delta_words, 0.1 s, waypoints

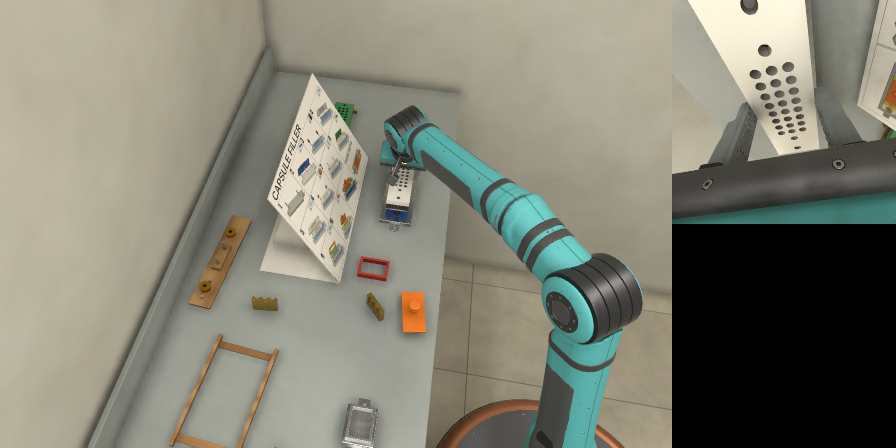R 175 1108 1082, 6 94 33, -98 0 19, 56. Base. Camera 1185, 0 77 64, 100 -1 0

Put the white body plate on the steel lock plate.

R left 2 down 4 tipaway 0 close 10 B500501500
